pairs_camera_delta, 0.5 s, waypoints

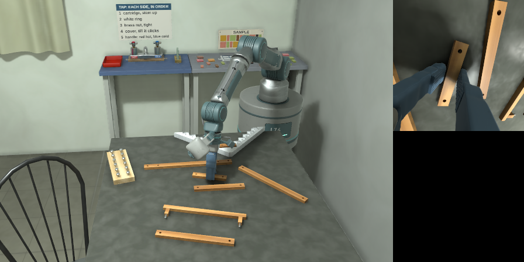R 53 173 1432, -5 97 22, -17 21 -96, 26. Base. Camera 1584, 0 -89 -46

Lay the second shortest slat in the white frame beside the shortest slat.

position x=+0 y=+2 z=+1 rotation rx=-0.2 ry=-0.1 rz=+0.1 grip=-26 | base forward=+0 left=+0 turn_left=+0.0
